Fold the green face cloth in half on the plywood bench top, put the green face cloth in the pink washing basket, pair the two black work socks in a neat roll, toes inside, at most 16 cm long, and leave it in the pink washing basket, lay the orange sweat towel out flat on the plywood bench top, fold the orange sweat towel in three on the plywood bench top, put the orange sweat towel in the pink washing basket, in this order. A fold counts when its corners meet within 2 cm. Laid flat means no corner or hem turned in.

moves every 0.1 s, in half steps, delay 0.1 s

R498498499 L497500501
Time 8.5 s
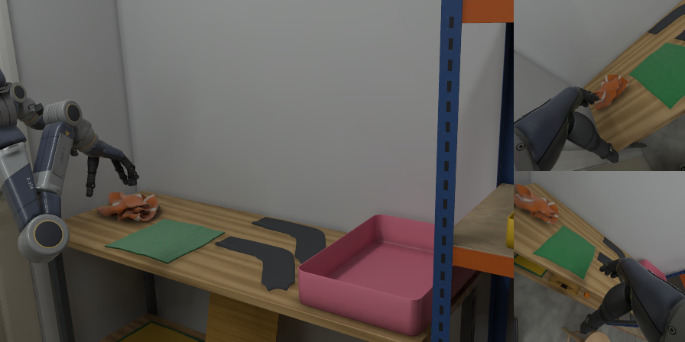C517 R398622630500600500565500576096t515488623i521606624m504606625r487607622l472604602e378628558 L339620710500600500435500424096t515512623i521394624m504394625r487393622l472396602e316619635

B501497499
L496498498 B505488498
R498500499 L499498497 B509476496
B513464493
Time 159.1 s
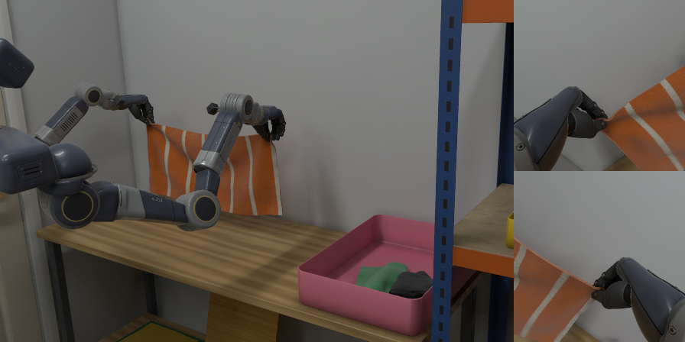C517 R502607686522587544541451577000t516542625i522552626m503548625r487547622l472549609e457628592 L403606758536586536440551439000t515459625i522449626m506449626r487453622l473451609e317624693

hold
hold
hold
hold
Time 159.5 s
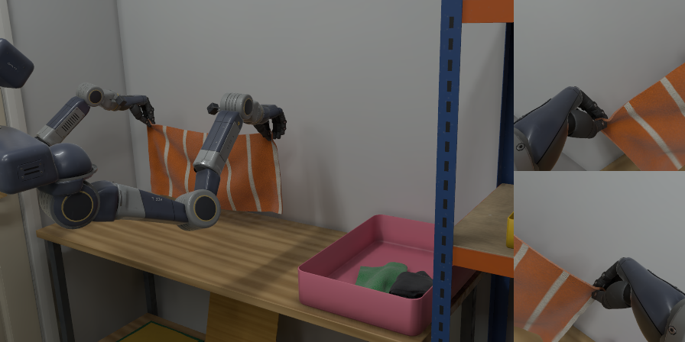C517 R503606687523587544540450577000t516542625i522552626m503548625r487547622l472549609e457628592 L404606758535587536440550437000t515459625i522449626m506449626r487453622l473451609e317624693

hold
R497498496
hold
R497500496
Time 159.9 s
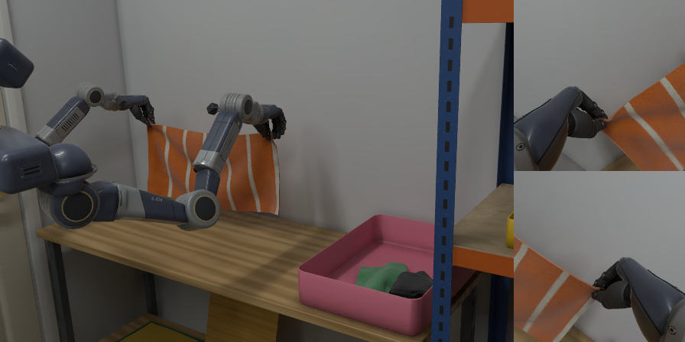C517 R503606686523587544540450577000t516542625i522552626m503548625r487547622l472549609e457628592 L404606758535587536440550438000t515459625i522449626m506449626r487453622l473451609e317624693

hold
hold
hold
hold
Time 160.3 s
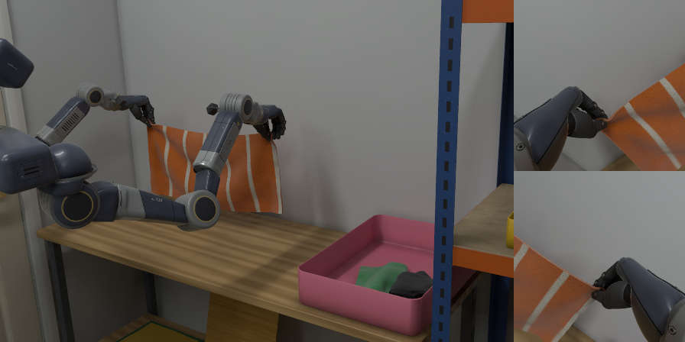C517 R503606686523587544540450577000t516542625i522552626m503548625r487547622l472549609e457628592 L404606758535587536440550438000t515459625i522449626m506449626r487453622l473451609e317624693

hold
hold
hold
hold
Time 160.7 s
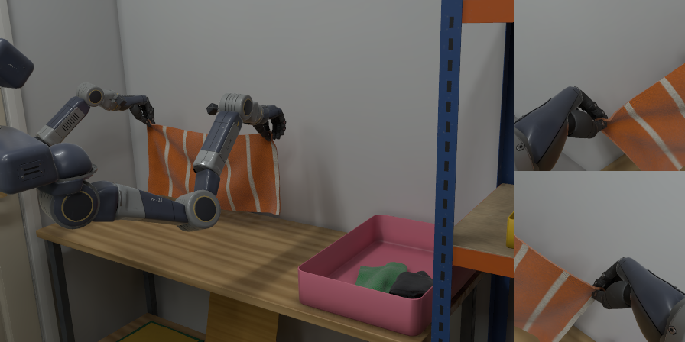C517 R503606686523587544540450577000t516542625i522552626m503548625r487547622l472549609e457628592 L404606758535587536440550438000t515459625i522449626m506449626r487453622l473451609e317624693

hold
hold
R493524492 L494526490
R487552482 L487554482
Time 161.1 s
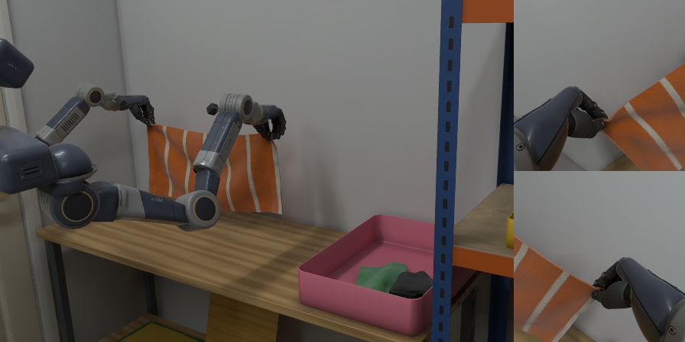C517 R502606686523587544540450577000t516542625i522552626m503548625r487547622l472549609e457628592 L404606758535586536440550438000t515459625i522449626m506449626r487453622l473451609e317624693

R481576472 L478578474
R475586463500502500500e479578459 L472588464e463574468
R466590454e472582451 L468590455e458578461
R463586447 L463586447
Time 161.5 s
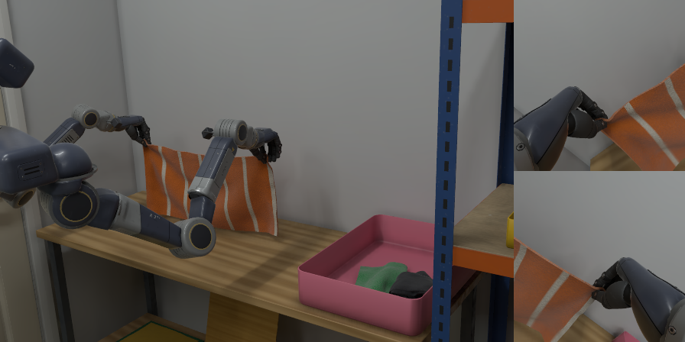C517 R498624680524587544541450576000t516542625i522552626m503548625r487547622l472549609e453642586 L399624752535586536440550438000t515459625i522449626m506449626r487453622l473451609e311637688

R460584444 L458584443
R459582441 L459582441
R458582440 L458582440
R458582440 L458582440
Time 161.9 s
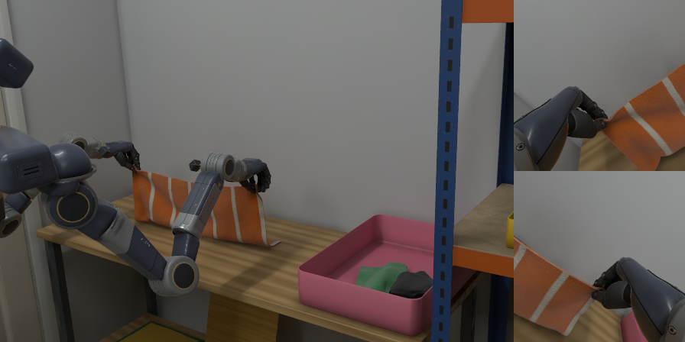C517 R489642668524586544541450576000t516542625i522552626m503548625r487547622l472549609e443660574 L390643740535586536440551438000t516459625i522449626m506449626r487453622l473451609e302655675

R458580440 L458580440e475564409
R456578439 L456580439
R458576440 L457576442
R460572444 L458572443
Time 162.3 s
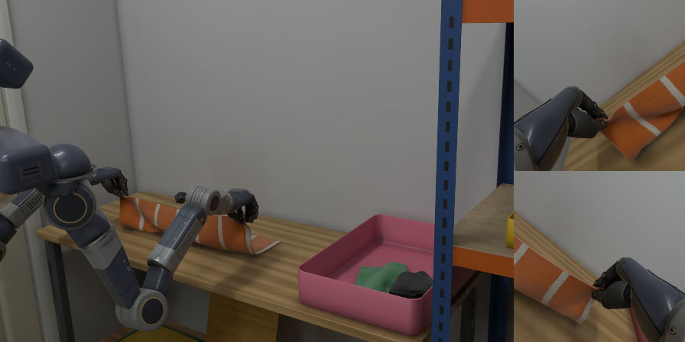C517 R479660655524586544541450576000t516542625i522552626m503548625r487547622l472549609e426674562 L380661727535586536440551438000t516459625i522449626m506449626r487453622l473451609e297671653

R464564450 L464564448
R468556455 L469554453
R470550456 L470550456
R470548456 L470548459
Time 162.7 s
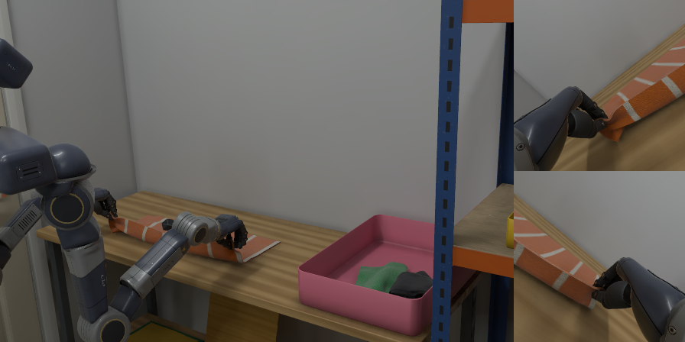C517 R472674644524587544541450576000t516542625i522552626m503548625r487547622l472549609e406680554 L373674716535586536441551438000t516459625i522449626m506449626r487453622l473451609e304680626

R473542462 L473542462
R478536470 L477536467
R486520481 L487522479
R495506493
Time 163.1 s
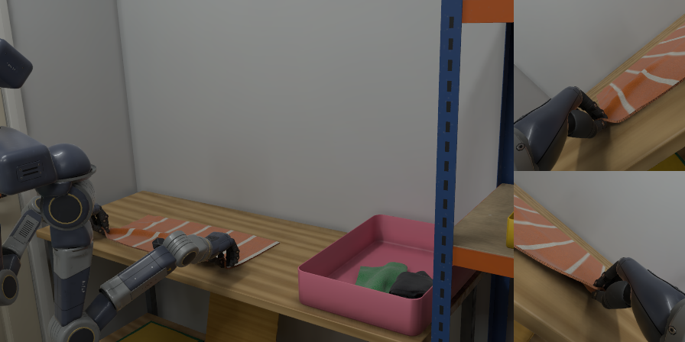C517 R466682637524587544541450576000t516542625i522552626m503548625r487547622l472549609e390680550 L368682709535586536441551437000t516459625i522449626m506449626r487453622l473451609e323679605

hold
L498500499
hold
hold
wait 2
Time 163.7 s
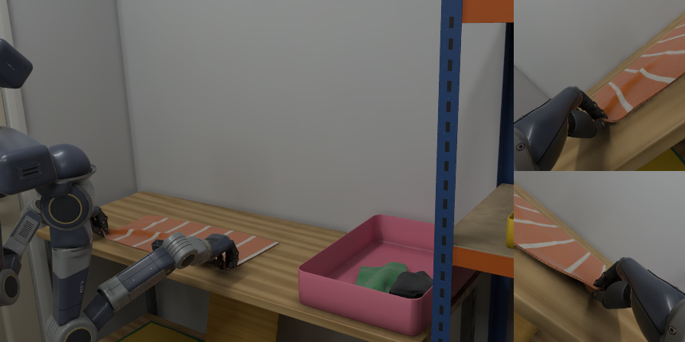C517 R466683637524587544541450576000t516542625i522552626m503548625r487547622l472549609e389680550 L367683708535587536440550438000t516459625i522449626m506449626r487453622l473451609e325678604

hold
L490500492e515496494
R497500496 L482500488e524492486
R497500494 L480500487500500500500
R495498493 L482500488
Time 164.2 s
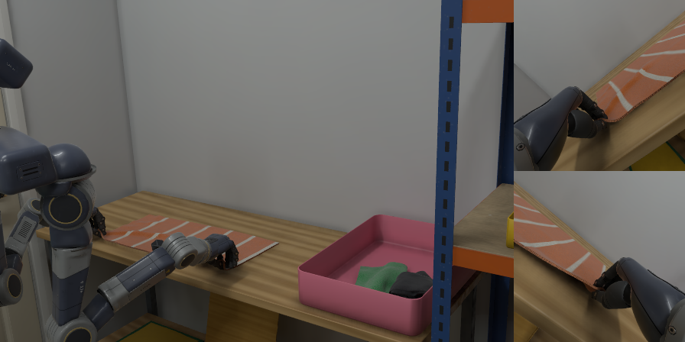C517 R466683636524587544541450577000t516542625i522552626m503548625r487547622l472549609e388680550 L365683707535587536440550438000t516459625i522449626m506449626r487453622l473451609e328677602

L487500491
hold
hold
hold
hold
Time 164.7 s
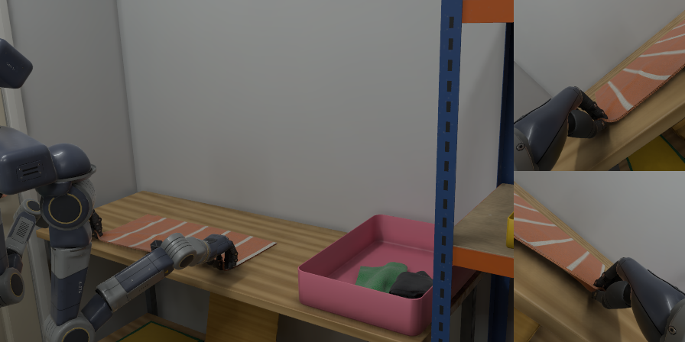C517 R466683636524587544541450576000t516542625i522552626m503548625r487547622l472549609e387680550 L363683705535587536440550438000t516459625i522449626m506449626r487453622l473451609e330677601

Rt503533482i497480491m502494496r500503500l499502501 Lt504467482i497519491m499510495r500498500l499498500
Rt501511494i498497498m501507500r500511501l497511502 Lt501488493i499501498m498496498r499489501l497488501
Rt499484500i499518501m500522501r498528502l499523501 Lt500514499i499482500m498478501r499478502l498476501
Rt499474501i500518499m500527502r499526500l500524500 Lt500524500i499478500m500476500r500473500l500475500
Rt500471500i500522498m501524500r501518499l502517499 Lt501528501i499479499m500479500r501479499
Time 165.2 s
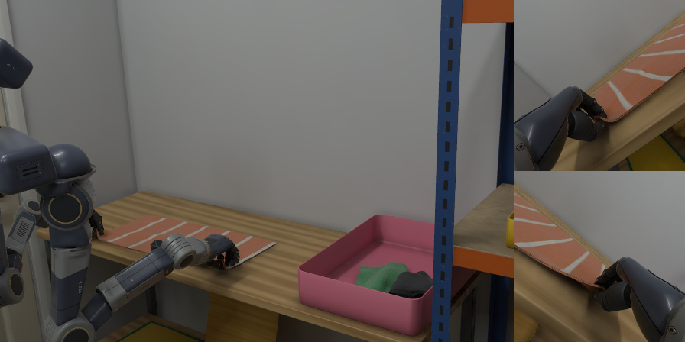C517 R466683636524587544541450576007t515538624i521561627m503561625r486564624l470564611e387680550 L363683705535587536440550438008t515462623i522441626m504437626r486438623l470435611e330677601

R499500497t500482500i500513498m501511499r502507498l501509499 Lt500520501i499487499m500491499r501490498l501492499
Rt500485500i500506500m501503499r501503499l501505499 Lt499517501l501496499
Rt499486501 Lt499517501i500499500
Rt499485501 Lt499518501m500501500
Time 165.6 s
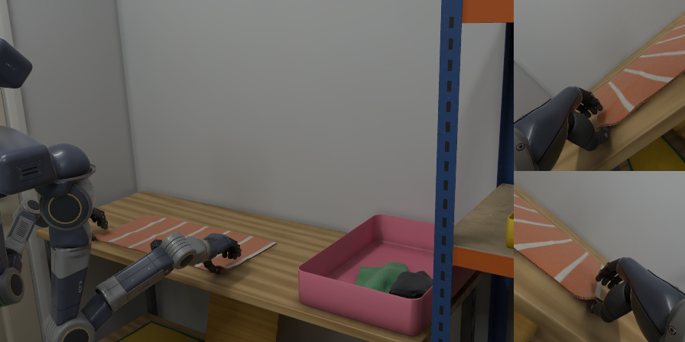C517 R466682636524586544541450576038t516524623i521577625m504577625r488576622l472578609e388680550 L363682705535586536440550438037t516475623i520423625m504423625r488423622l472422609e329677601

Rt499484501i500499500 Lt499519501
Rt499483501 Lt499520502
R496506498t499483501 L496504498t499521502
R496502495t498482502 L495502497t499521502
R495500493 L494500494t499521501
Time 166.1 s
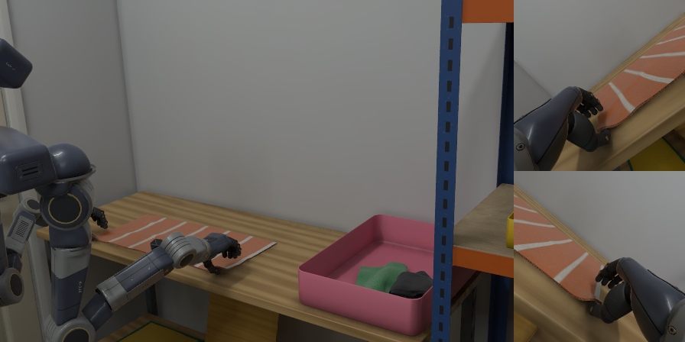C517 R466681635524586544541450576041t516520623i521576626m504577625r487577622l472579609e388680550 L363681705535586536440550438041t516479623i521424625m504424625r488424622l472421609e329677601

R494494490t498484501 L491496491t499520501
R492490489 L491490491
R494476490 L493476492
R497458494t500495500 L496458495t499509499
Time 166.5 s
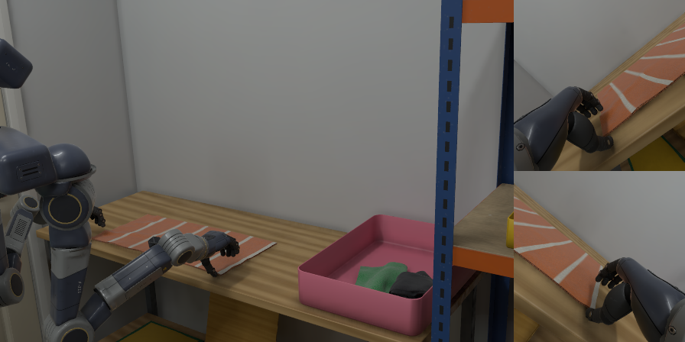C517 R465679634524587544541450576055t514506625i521576626m504577625r487577622l472579609e387680550 L362679704535587536440550437055t515494625i521424625m504424625r488424622l472421609e330677601

R497458496t501508500 L498458499t500493500
R498478499t501512500 L498478499t500486500
Rt501512500 Lt501486500
Lt500491500
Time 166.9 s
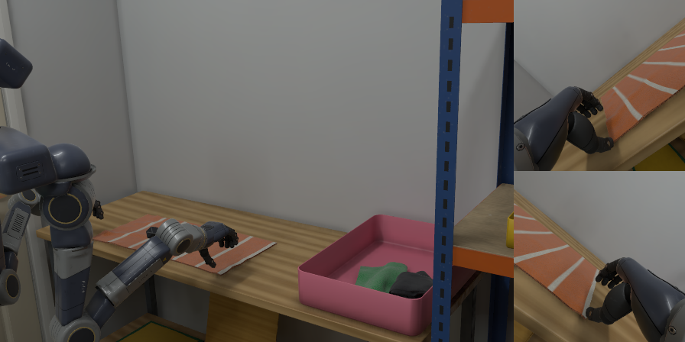C517 R465673633524587544541450576049t515512625i521576626m504577625r487577622l472579609e390680551 L361673704535587536440550438051t515489625i521424625m504424625r488423622l472421609e325678604

hold
Lt500498500
hold
L498500499
hold
L500500500
hold
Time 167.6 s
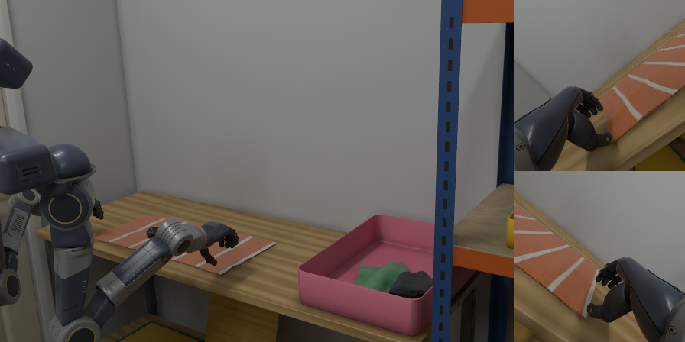C517 R465673633524587544541450576045t515517625i521576626m504577625r487577622l472579609e391680551 L361673704535587536440550438044t515483625i521424625m504424625r488423622l472421609e326678604

hold
R491486520494488503500t500496500i500505500m500504500r500504500l501504500 L498492499t500504500i500496500m500496500r500496500l500496500
R483474543488478505500t500493500i500507500m500507500r500507500l500507500 L498484499t500507500i500493500m500493500r500493500l501496500
R479470555485472506500t500494500m500506500l500506500 L499480502
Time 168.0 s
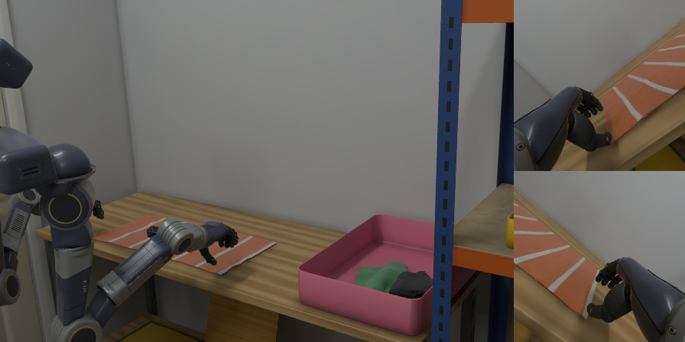C517 R464672635521588543539452579046t515516625i521577626m504577625r487578622l472580609e394681551 L361672704535587536440550438045t515483625i521423625m504423625r488423622l472421609e325678605

R471470557483470506500 L498480504r500496500l500497500
R454472555484468505500e597480526 L496480511499504502500l500497500
R435478547485468503500 L495486518498510504500
R416488536487468502500 L492492518497518510500
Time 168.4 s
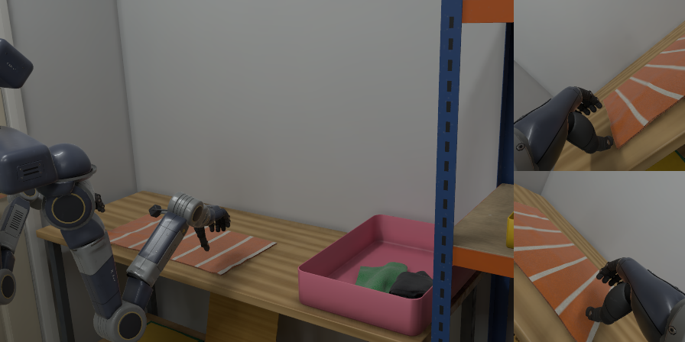C517 R457666647509593535521464591057t515511625i521583626m504583625r487584622l472586609e417678557 L361668705534587535439549438057t515489625i521417625m504417625r487417622l473415609e318680611

R400494527489470499500 L493494517495524513500e401492589
R397498521490472497500 L495496518493524512500e405480589
R395500517492474498500 L495498518493522512500
R396502516491474500500 L498496517495524513500
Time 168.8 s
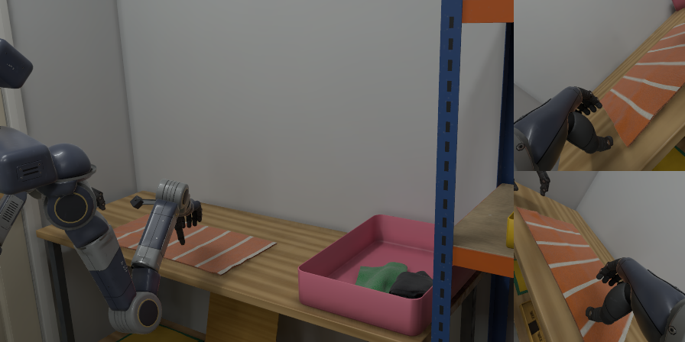C517 R437665654502596527500473596057t515511625i521583626m504583625r487584622l472586609e422676561 L360667709532591527426541447058t515490625i521417625m504417625r487416622l473414609e299679629

R397502514491474500500 L498496517495524513500
R397502514492474498500 L496498520494522511500
R396500516492474498500 L496498520494522511500
R396502516491474500500 L496498520495524513500
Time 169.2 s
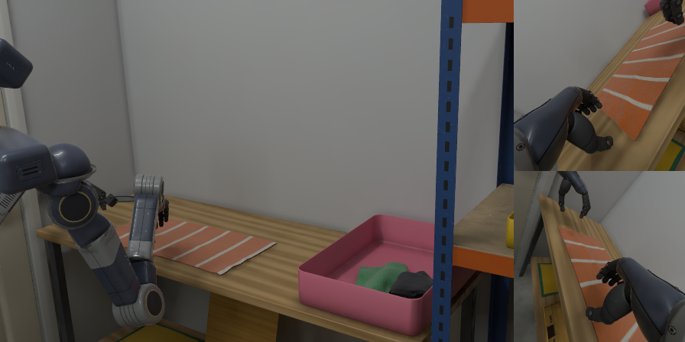C517 R414665657499598521481479596057t515511625i521583626m504583625r487584622l472586609e424674567 L359667714526595517414531459058t515490625i521417625m504417625r487416622l473414609e288671645

R396502516491476500500 L495498522495524513500
R396502516491476500500 L496498520494522511500
R394502515492474498500 L496498520494522511500
R395502513492474498500e501470564 L497498521495522513500
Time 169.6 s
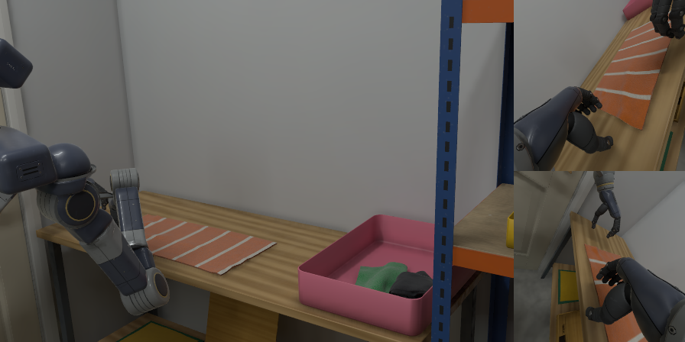C517 R391666661497599513463487592057t515511625i521583626m504583625r487584622l472586609e425670578 L358667718520598509406521474058t515490625i521417625m504417625r487416622l473414609e284663658

R399502513491476500500 L498498520495522513500
R418500512493480501500 L498498515497518510500
R436500508496484500500 L499498511496514507500
R454500504498488499500 L499496506497510505500
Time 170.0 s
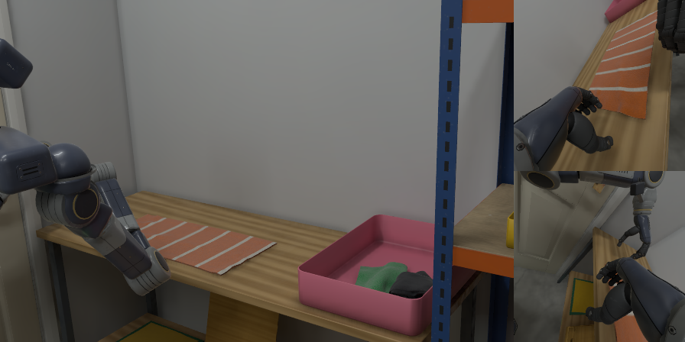C517 R369667664497600506447493584057t515511625i521583626m504583625r487584622l472586609e424664592 L357667723512599503401512489058t515490625i521417625m504417625r487416622l473414609e284655668

R467498502497492501500 L498496504500508504500
R482498499499496502500
hold
hold
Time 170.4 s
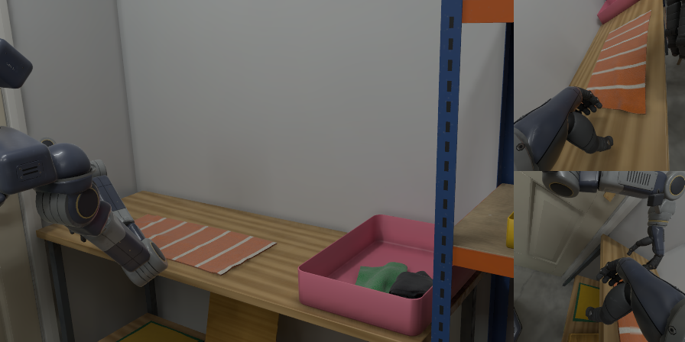C517 R362667666497600503441495581057t515511625i521583626m504583625r487584622l472586609e422661597 L357667724509600501401509495058t515490625i521417625m504417625r487416622l473414609e285652671

hold
L501498498
hold
R502500496
hold
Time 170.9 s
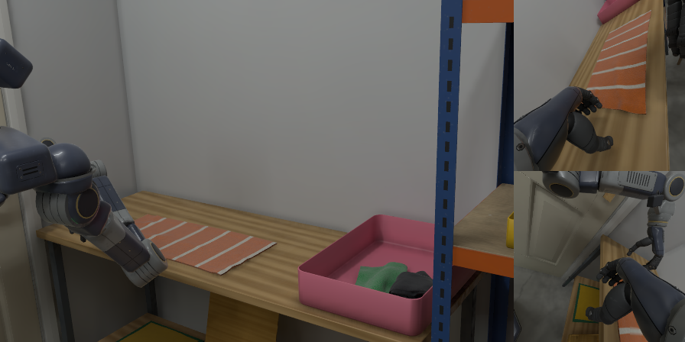C517 R362667665496600504441495581057t515511625i521583626m504583625r487584622l472586609e422662597 L357667724509600501401509495058t515490625i521417625m504417625r487416622l473414609e285652671

R502498496
hold
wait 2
Le510506499
Le524518497
